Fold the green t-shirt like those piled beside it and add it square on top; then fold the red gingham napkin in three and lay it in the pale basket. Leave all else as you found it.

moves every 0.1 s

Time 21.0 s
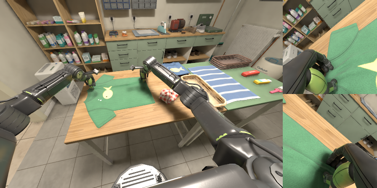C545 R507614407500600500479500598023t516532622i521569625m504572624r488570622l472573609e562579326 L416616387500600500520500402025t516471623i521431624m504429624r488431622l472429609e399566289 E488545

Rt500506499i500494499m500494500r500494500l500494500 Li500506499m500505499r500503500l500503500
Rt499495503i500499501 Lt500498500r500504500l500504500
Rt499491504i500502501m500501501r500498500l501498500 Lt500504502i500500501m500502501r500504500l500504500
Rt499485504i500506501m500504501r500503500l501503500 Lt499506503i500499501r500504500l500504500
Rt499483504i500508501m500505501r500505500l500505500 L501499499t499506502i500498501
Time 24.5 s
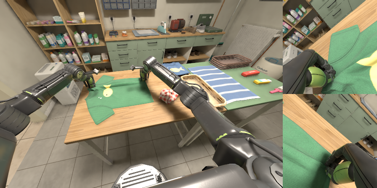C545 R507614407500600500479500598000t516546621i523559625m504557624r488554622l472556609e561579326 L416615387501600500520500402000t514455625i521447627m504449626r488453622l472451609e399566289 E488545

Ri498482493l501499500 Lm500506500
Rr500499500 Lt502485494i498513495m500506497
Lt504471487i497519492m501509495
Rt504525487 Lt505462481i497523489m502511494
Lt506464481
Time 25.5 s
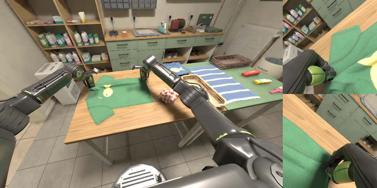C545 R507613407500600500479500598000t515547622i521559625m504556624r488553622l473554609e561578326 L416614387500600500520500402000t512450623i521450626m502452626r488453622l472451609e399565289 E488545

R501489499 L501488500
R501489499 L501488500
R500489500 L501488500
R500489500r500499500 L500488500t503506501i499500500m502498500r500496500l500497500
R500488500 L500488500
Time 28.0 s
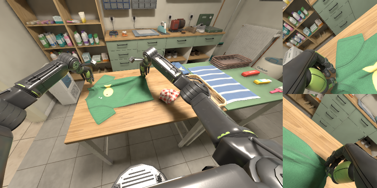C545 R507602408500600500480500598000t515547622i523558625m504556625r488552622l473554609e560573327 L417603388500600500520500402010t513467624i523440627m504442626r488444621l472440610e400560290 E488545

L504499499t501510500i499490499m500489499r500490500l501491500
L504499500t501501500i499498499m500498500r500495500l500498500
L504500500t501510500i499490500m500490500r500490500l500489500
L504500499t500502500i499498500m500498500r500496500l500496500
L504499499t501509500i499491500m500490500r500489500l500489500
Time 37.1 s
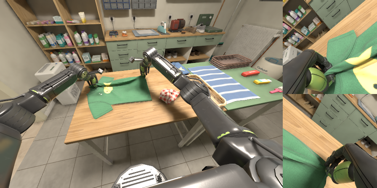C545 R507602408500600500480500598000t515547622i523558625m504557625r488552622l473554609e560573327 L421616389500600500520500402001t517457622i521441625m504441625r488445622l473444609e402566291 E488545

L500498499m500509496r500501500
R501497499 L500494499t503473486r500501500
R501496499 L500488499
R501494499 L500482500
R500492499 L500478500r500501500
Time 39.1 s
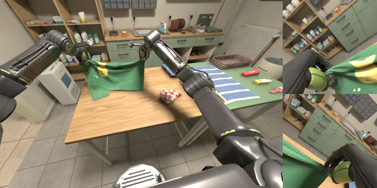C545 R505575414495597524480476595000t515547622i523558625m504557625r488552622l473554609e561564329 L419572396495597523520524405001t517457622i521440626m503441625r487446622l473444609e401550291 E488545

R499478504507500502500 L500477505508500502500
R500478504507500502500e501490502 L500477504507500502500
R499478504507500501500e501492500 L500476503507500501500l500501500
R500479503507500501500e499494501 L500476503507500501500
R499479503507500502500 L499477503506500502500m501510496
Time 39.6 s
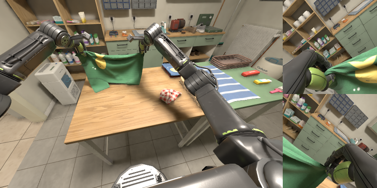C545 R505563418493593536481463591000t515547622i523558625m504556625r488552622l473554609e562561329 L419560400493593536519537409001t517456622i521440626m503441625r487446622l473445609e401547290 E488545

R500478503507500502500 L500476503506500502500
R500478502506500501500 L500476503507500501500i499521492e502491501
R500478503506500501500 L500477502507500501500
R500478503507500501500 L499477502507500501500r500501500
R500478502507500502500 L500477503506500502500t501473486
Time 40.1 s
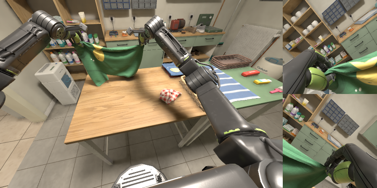C545 R504551420490587548482451586000t515547622i523558625m504556625r488552622l473554609e562557329 L418548402490588547518548414000t519456622i526441626m504442625r487447622l473445609e401543290 E488545

R500477502506500502500 L500476503506500502500r500501500
R500477503506500501500 L500476502507500501500
R499477503507500501500 L499477502507500501500i494521491m501510496l500501500
R499477502507500502500 L499477502507500502500
R500478502506500502500 L500477502507500502500r500501500
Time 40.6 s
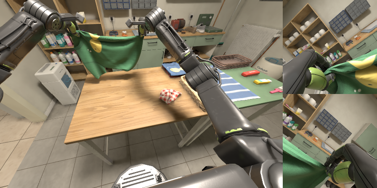C545 R504540423488581557484442580000t515547622i523558625m504557625r488552622l473554609e561554329 L418536405488581557516558420000t517456622i520439626m504442625r487447622l472446609e402540290 E488545

R500479502506500501500 L500479501506500501500
R500483501505500501500 L500483501505500501500
R500487500504500501500 L500488501
R501492500 L501492500502500500500
R501496500501500500500
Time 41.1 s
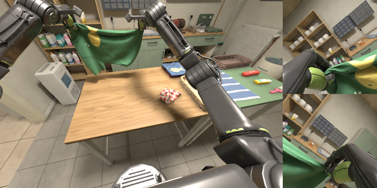C545 R503532424487577563485436575000t515547622i523558625m504557625r488552622l473554609e560551329 L417528406487577563515564425000t517456622i519439626m504442625r487448622l472446609e404538291 E488545

hold
hold
hold
R501499498
hold
L500499498
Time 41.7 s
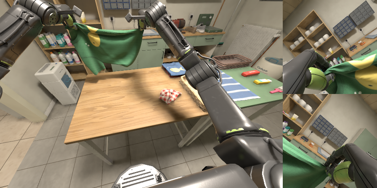C545 R503532424487576563484435575000t515547622i523558625m504557625r488552622l473554609e560551329 L417528406487577563515564425000t517456622i519439626m504442625r487448622l472446609e403538291 E488545

hold
hold
hold
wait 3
R500502502501500500500 L500502502501500501500
R499505506503500501500 L498506505503500501500e501503502
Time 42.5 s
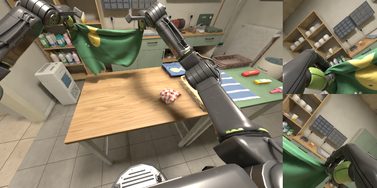C545 R503533425487576564485435574000t515547622i523558625m504556625r488552622l473554609e560552329 L417529407487576564515565426000t517456622i519439626m504442625r487448622l472446609e403538291 E488545

R499510509504500501500 L496511508504500501500
R499512510505500501500 L494514509505499501500
R499514509505500501500 L496517508505500501500
R500515505e501509500 L498517505
R501515498502500500500e507510499 L499515498502500500500
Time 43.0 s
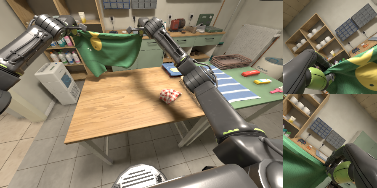C545 R503541430486571569486430570000t515547622i523558625m504557625r488552622l473554609e560557329 L415538411486571569514570430000t517455622i519439626m504442625r487448622l472446609e403544291 E488545

R502513492501500500500 L501515492
R503515487 L502514488500500500500
R504514484499500500500 L503514485498500500500
R505515482498500500500 L504515482
R505515480498500500500 L505515480499500499500
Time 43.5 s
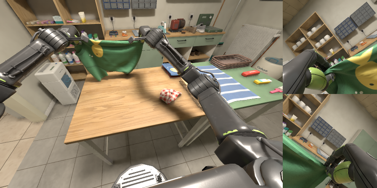C545 R504549422486572568486430570000t515547622i523558625m504557625r488552622l473554609e567565328 L416547404486572568514570430000t517455622i519439626m504442625r487448622l472446609e396550287 E488545

R505515478498500500500 L505514479498500499500e487505488
R505515476498500500500 L505513478
R505514477 L505513478499500500500
R505515478498500499500 L504515479498500500500
R505515479 L504514480
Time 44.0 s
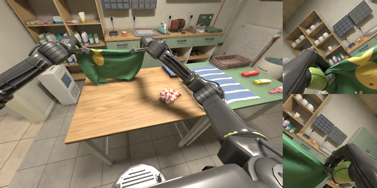C545 R507558410486574566485432572000t515547622i523558625m504557625r488552622l473554609e575574325 L418556393486574566515568428000t517455622i519439626m504442625r487448622l472446609e389555280 E488545

R504515481 L504515482498500500500
R504515482499500500500 L504514483
R504514482498500500500 L504514483499500499500
R504515482 L504515482499500499500
R504515482 L504515482499500500500
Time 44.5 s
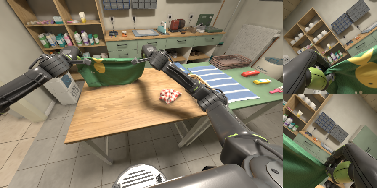C545 R509567400487575565485434573000t515547622i523558625m504557625r488552622l473554609e581580321 L420565383487575565515566426000t517455622i519439626m504442625r487448622l472446609e384560274 E488545

R504515483499500500500e512507493 L504514483499500500500
R504515483 L504514483499500500500e495503492
R505515482498500499500 L504515483
R504515482 L504515483499500500500
R504515482 L504515483
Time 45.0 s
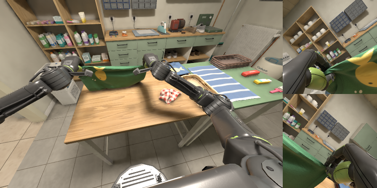C545 R511576391487576563485435575000t515547622i523558625m504557625r488552622l473554609e587585317 L422573374487576563516565425000t517455622i519439626m504442625r487448622l472446609e381562268 E488545

R504516482499500500500 L504515483499500500500
R504515482 L504515483498500500500
R504514482499500500500 L504514483
R504515482 L504515483
R504515483499500500500 L504515482499500499500
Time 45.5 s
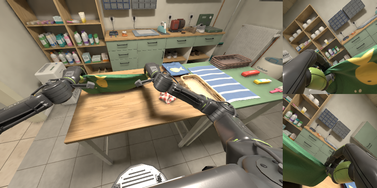C545 R513585381487577562485436576000t515547622i523558625m504557625r488552622l473554609e591590312 L424582365487577562516563424000t517455622i519439626m504442625r487448622l472446609e378566263 E488545

R504515482498499499500 L504514482
R504514482e509503491 L504514483499500500500e496502492
R504514482499500500500e509504491 L505515483498500500500
R504514482499500500500 L504515483
R504515481498500500500 L503515482498500500500
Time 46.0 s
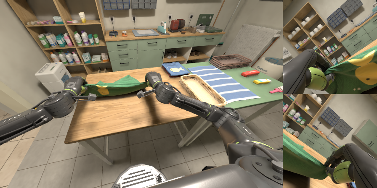C545 R515593372487579560484438577000t515547622i523558625m504557625r488552622l473554609e596594307 L426591356487579560516561423000t517456622i519439626m504442625r487448622l472446609e377569258 E488545

R505514481498500499500 L504515482
R505514481498500499500 L504515483498500500500
R504514481 L504515483498500499500
R504514481498500500500 L504514483498500499500
R504514481 L504514482
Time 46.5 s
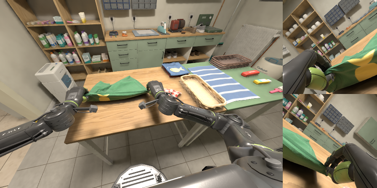C545 R517602362488581558483441579000t515547622i523558625m504557625r488552622l473554609e600597301 L428600346488581557517558421000t517456622i519439626m504442625r487448622l472446609e375572253 E488545

R504513481498500500500e507503491 L504514482499500500500
R504513481e507502491 L505514482499500500500
R505513481 L505514482499500500500
R504512481500500499500 L504514481
R504511482 L503513482
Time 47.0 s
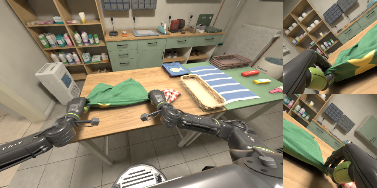C545 R519609351488582557483442580000t515547622i523558625m504557625r488552622l473554609e603600295 L430608336488582556517558420000t517456622i519439626m504442625r487448622l472446609e375575248 E488545

R504510484 L504511485
R503507488 L503508489
R502504492 L502505492e499499498
R501502496 L501503495
hold
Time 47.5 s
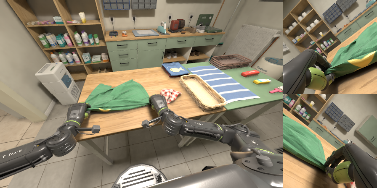C545 R520612347488582557483442580000t515547622i523558625m504557625r488552622l473554609e605602291 L431611332488582556517558420000t517456622i519439626m504442625r487448622l472446609e374576246 E488545

hold
hold
R500499499
hold
L500499501
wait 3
Rt503522488i497484493m500492496r500501500l500501500 Lt502477488i501521492m500509496r500499500l500499500
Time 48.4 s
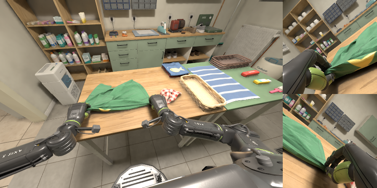C545 R520612347488582556483442580000t515547622i523558625m504557625r488552622l473554609e605602291 L431612332488582556517557420000t517456622i519439626m504442625r487448622l472446609e374576246 E488545

Rt502508496i498492497m500498499r499505500l499505500 L500498500t500490496i501512496m500503498r500495500l500495500
R501498500t500487502i499504500m500507500r499513500l499510500 L500497500t498511501i500498498m500494499r500486500l499490500
R501497500t501485503m500506501r500508500l500509500 L500497499t497513502i499498499m500496500r500490500
R500496499t501473502i500515500m500516500r501510500l501512500 L501497498t497524502i500487499m500486500r500489499l500485500
R500496498t500488501i500506500m500505500r500505500l501506500 L501497498t499513501i500493500m500494500r500495500l501493500
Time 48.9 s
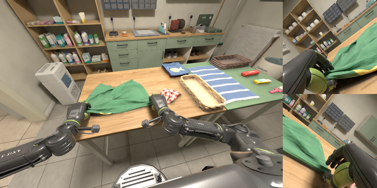C545 R520611347488582556483442580027t516526624i521568625m504568625r488565622l473568609e605601292 L431611332488582556517557420027t515474624i521432625m504432625r487434621l472431610e374576246 E488545

R501497497t500487500i500511500m500510500r500510500l500512500 L501497498t500513500i500489500m500489500r500490500l501489500
R501497497r500510500 L501497497t500506500m500494500r500491500l500492500
R501497498 L501497497t500504500
R501497498t500496500 L501496497
R501495498497500500500t499497500 L501494497498500499500
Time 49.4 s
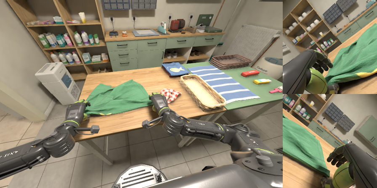C545 R520610345488582556483443580042t515518624i521575625m504575625r488576622l472577609e605601292 L431609330488582556517557420042t515482624i521424625m504425625r487424622l472422610e374575245 E488545

R501492499494500499500t500499500 L500492497495500499500
R501489499491500498500 L500489496492500499500
R501486500489501498500t500499500i500502500m500502500r500502500l500502500 L500485496490500498500t500502500i500498500m500498500r500498500l500498500
R501483501488501498500e490487521 L499482497488500497500
R501481502487500497500t500497500i500503500m500504500r500503500l500504500 L498480498487500497500t500503500i500497500m500497500r500497500l501497500
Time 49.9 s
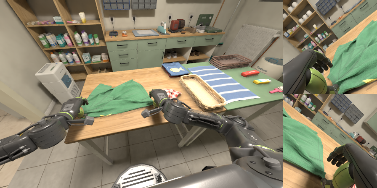C545 R521604345492592539482460590045t515517624i521577625m504577625r488577622l472579609e602597299 L431602328492591540519541411045t515483624i521423625m504423625r487422621l472420610e373569247 E488545

R502478504487500497500 L496478501487500498500
R503476506487500497500t500496500i500504500m500504500r500504500l500504500 L493478504487500498500t500504500i500497500m500496500r500496500l500496500
R504474510487500497500 L489476507487500497500m500497500r500497500
R505474513488500498500t500496500i500504500m500503500r500504500l500503500 L486476510487500497500t500504500i500496500m500496500r500496500l500497500
R505474515489499498500e492477518 L484477512488500497500
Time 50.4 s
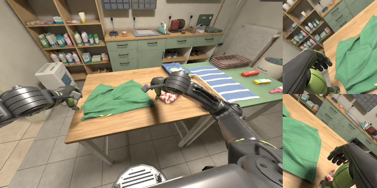C545 R523591349497599516480484597055t515512624i521582625m504582625r488583622l472585609e595588311 L425590331496599517520517404055t514488624i521418625m504418625r487417621l472415610e373561250 E488545

R505476516490499498500e498470516 L484478512489500497500
R505479517492500499500e501469512 L485480513492500498500
R505483517495501499500t500496500i500504500m500504500r500504500l500504500e502474508 L485484513494500499500t501504500i500496500m500496500r500496500l500496499
R504487518496500499500e500484506 L485487514496500499500
R503489520497500500500e495490506 L486489516497499500500
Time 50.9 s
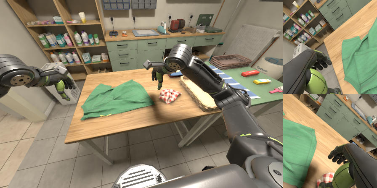C545 R525582359499600503479497598064t515507624i521586625m503586625r488587622l472589609e595574317 L416581339500600503520503402063t515492624i521414625m504413625r487413622l472411609e374556255 E488545

R503491522498500500500 L486491518497499500500
R503492523499500499500 L486492520498500500500e504495512
R502493523499500499500 L487493519e504495511
R501495521 L488495518500500500500e504498511
R501497516 L491497514e504500510
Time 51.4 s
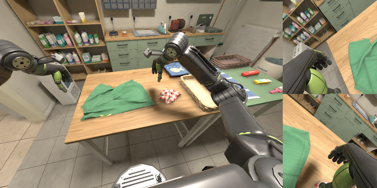C545 R526578371500600500479500598065t515507624i521587625m503586625r488587622l472589609e591570320 L409578350500600500520500402064t515493624i521413625m504413625r487413621l472411609e377554261 E488545

R501498512 L494497510500500500500e503500507
L498498505e502500505
R501499501 Le501500502
hold
hold
